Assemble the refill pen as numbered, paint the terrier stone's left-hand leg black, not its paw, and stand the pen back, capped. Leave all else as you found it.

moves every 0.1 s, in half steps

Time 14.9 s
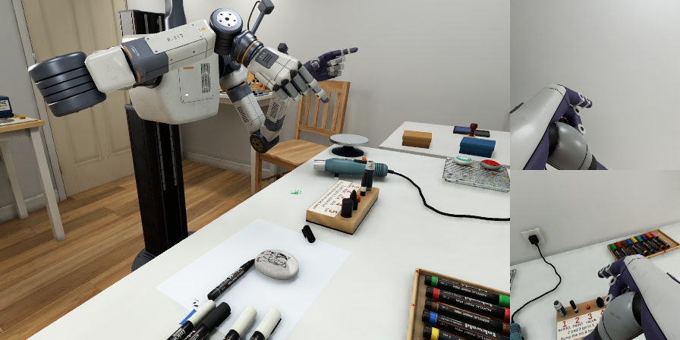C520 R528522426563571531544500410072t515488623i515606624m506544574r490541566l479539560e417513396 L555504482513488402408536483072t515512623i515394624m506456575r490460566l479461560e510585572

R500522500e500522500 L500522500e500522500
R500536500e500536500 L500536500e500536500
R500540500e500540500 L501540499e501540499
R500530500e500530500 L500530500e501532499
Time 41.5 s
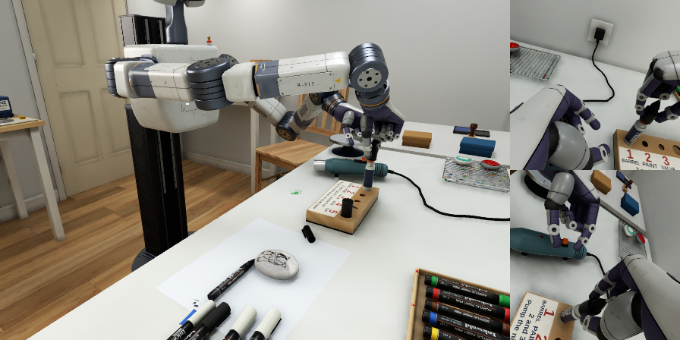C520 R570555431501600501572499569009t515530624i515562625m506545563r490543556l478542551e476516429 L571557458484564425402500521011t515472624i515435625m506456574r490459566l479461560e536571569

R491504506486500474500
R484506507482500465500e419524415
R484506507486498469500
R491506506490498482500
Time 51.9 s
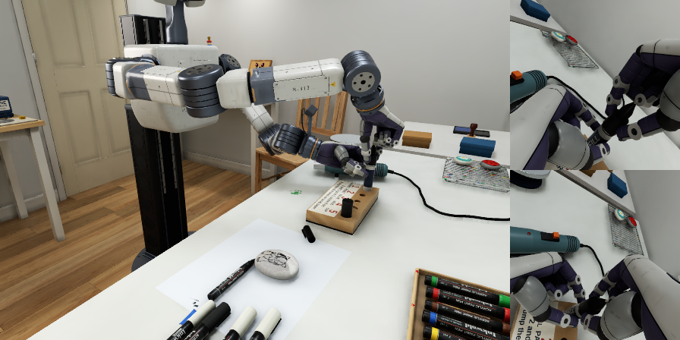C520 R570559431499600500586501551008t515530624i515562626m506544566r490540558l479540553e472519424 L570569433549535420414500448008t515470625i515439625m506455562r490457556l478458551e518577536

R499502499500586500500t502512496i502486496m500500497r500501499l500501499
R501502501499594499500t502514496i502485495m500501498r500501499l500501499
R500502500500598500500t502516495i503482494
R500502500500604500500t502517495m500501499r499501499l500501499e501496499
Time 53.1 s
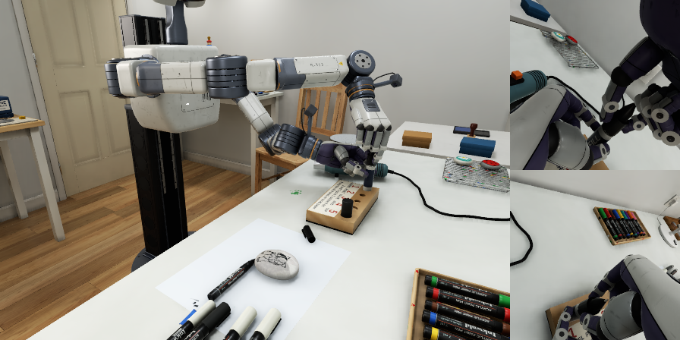C520 R570559430500600500508500400008t516530624i515561626m506545563r490543556l478542551e484513441 L570569433549534420414500448008t515470625i515439625m506455562r490457556l478458551e518577536

R500500500500556500500t501506499i501495499
R499500501t500499500i500501500
Rt500498500i499503500
Rt500496500i499505500
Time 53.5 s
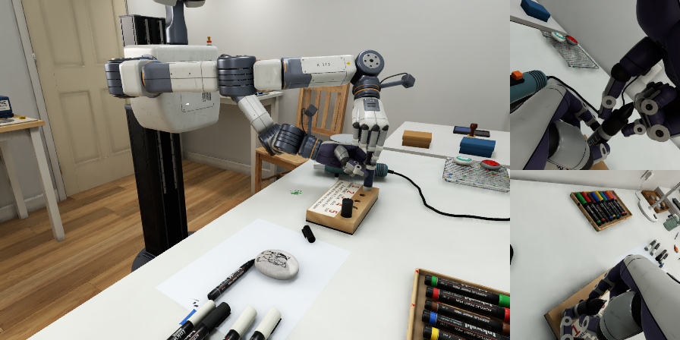C520 R570559431500600500490500401011t516527625i515563626m506545563r490543556l478542551e489514452 L570569433549535420415500448008t515470625i515439625m506455562r490457556l478458551e518577536

R501500499499478501500t500495500i500508500m500499504r500500503l500499503
R501500501499452501500i500505500r500499504e467496423
R500500500500430500500t500499500m500499508r500498507l501498506
R499500499501414499500t500501500m500499507
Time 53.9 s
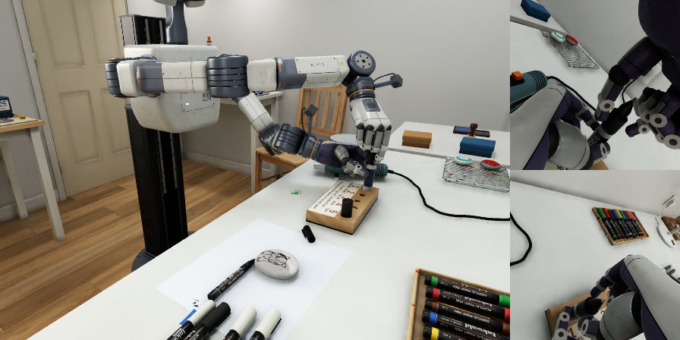C520 R570559430500600500520500402018t516523625i515569626m506544569r490541562l478540556e484513442 L570569433549535420415500448007t516469625i515439625m506455562r490457556l478458551e518577536

R500498500503396500500r500500504l500500503e431498393
R500498503501382501500r500500502l500500502
R500498503500374500500t499501500m500500502r500500502
R500498503501376499500
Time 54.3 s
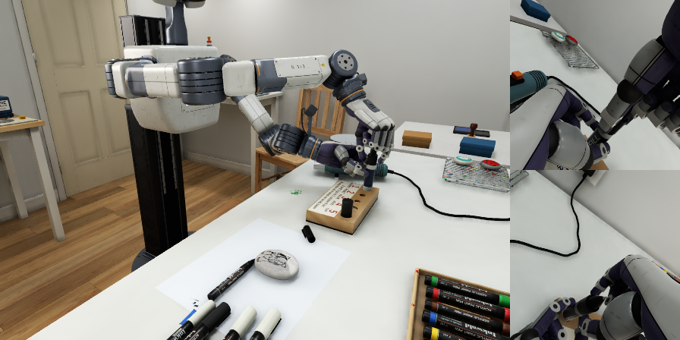C520 R570559431499600499581501442016t515525625i515569626m507543573r490541565l478539559e472514424 L570569433549535420415500448007t516469625i515439625m506455562r490457556l478458551e518577536

R500500500501382499500r500500501l501500501e452516452 Le500498500
R501500501501390499500m500501501
R503498500501396499500
R503500500501398499500r500499501
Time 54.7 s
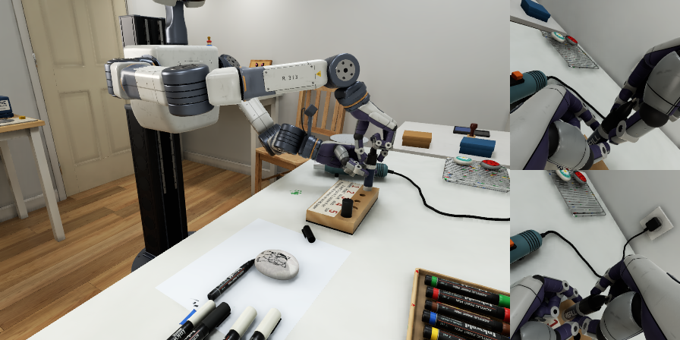C520 R570559431499600499600501509016t515525625i515569626m507544574r490541565l479539559e466518417 L570569433549535420415500448007t516469625i515439625m506455562r490457556l478458551e518577536

R501500499501402499500
R500502500501410499500
R500500500500414500500
R499500501500432500500t500506500i500493500
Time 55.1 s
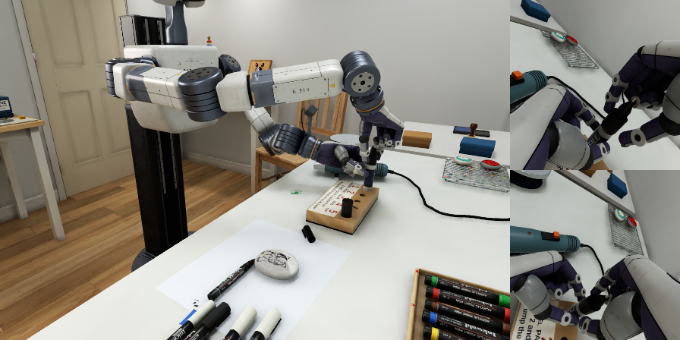C520 R570559431500600500579500561016t515525625i515569626m507544574r490540566l479539559e472521425 L570569433549535420415500448007t516469625i515439625m506455562r490457556l478458551e518577536

R499500504500460500500
Rt500506500i500492500 Lt500488496
Rt500505500i500498499
Rt500503499i501493498
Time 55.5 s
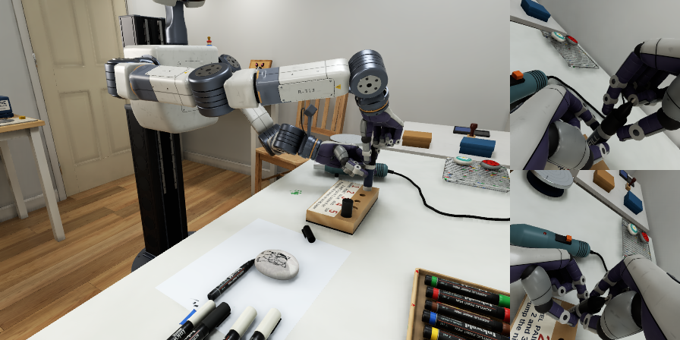C520 R570559432500600500572500570009t515530625i515565627m507544574r490540566l479539559e477520430 L570569433549535420414500448007t515469624i515439625m506455562r490457556l478458551e518577536

Rt501509497i502487496m500500498r500501498l500500498
Rt501512496i503484496m500500497r500500497
Rt501513496m500500497r500500497l501500497
Ri502486496m500500497r500500497
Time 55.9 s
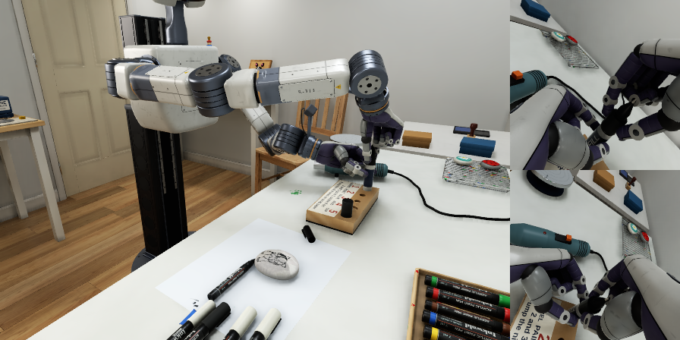C520 R570559431500600500572500570007t515531624i516563626m507544571r490540563l479539557e477520430 L570569433549535420414500448007t515469624i515439625m506455562r490457556l478458551e518577536

Rt501508498i501491497m500500497r500500497l501500498
Rm500500497r500500497l500500498
Rm500500497r500500497l500500498
R501502499500516500500m500500497r500500497l500500498
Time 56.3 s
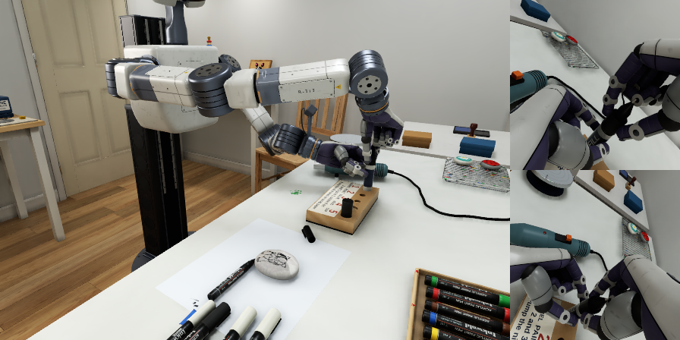C520 R570559431500600500572500569008t515531624i515563626m507544568r490540560l479540554e477520430 L570569433549535420414500448007t515469624i515439625m506455562r490457556l478458551e518577536

R501502499500544500500e455508449
R500502497500568500500m500500497r500501498l500501498
R499502499500582500500t501511497i501487497
R500502500500590500500t502513496i502486496m500501498
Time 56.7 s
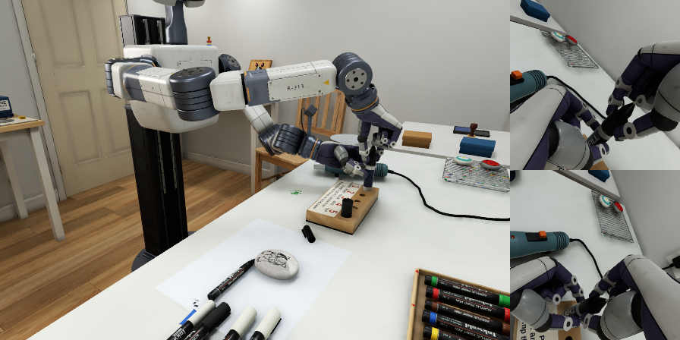C520 R570559431499600500594501533008t515531624i515563626m507544564r491541558l479541552e469520421 L570569432549535420414500448007t515469624i515439625m506455562r490457556l478458551e518577536

R501502501500594500500t502515495i503483495m500501498r499501499l500501499
R500502500500600500500t502517495i503482494
R501500499500604500500t502517494i503481493r500501499l500501499
R501500499500610500500r500501499
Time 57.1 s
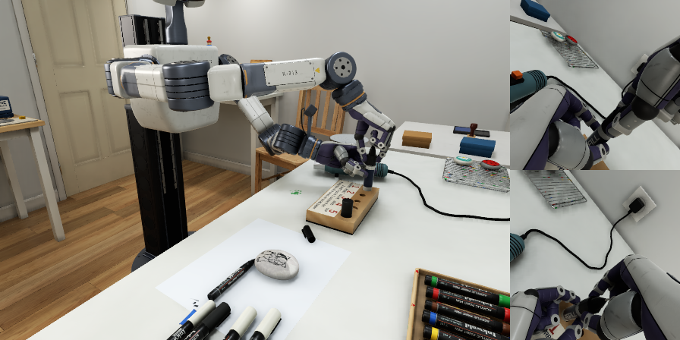C520 R570559431499600500596501471008t515531624i516563626m507545563r490542557l478542551e466516418 L570569433549535420414500448007t515469624i515439625m506455562r490457556l478458551e518577536

R501502499500616500500
R501500499499624499500
R501500499499628499500
R500500500500620500500e574490601
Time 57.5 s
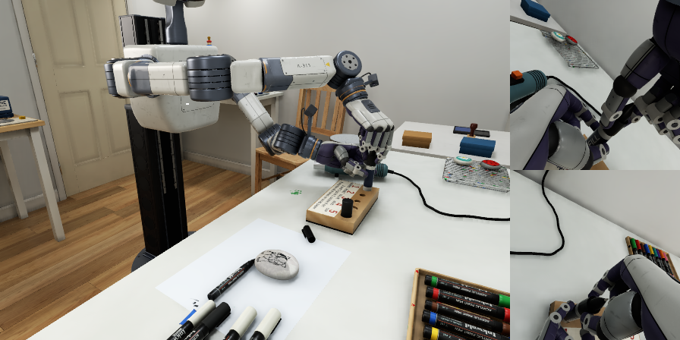C520 R570559431500600500556500417008t515530624i517562626m507545563r490542556l478542551e476513428 L570569432549535420414500448007t515469624i515439625m506455562r490457556l478458551e518577536

R500500500500604500500
R499500499499588501500t502515496i501486496r500501499
R499500499499572501500t502510498i500491498
R497500500499546501500t502509498i500493498r500501500
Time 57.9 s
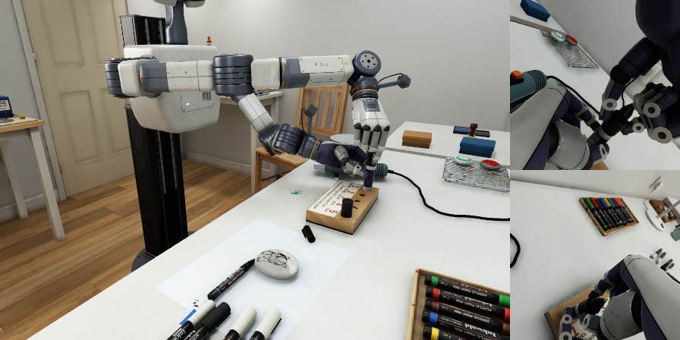C520 R570559431500600500494500400009t516529625i516562626m507545563r490543556l478542551e487513448 L570569432549534420414500448007t515470624i515439625m506455562r490457556l478458551e518577536

hold
R499502499500504500500m500500501
Rt500511497 Lt503487497
Rt500510497l500500501
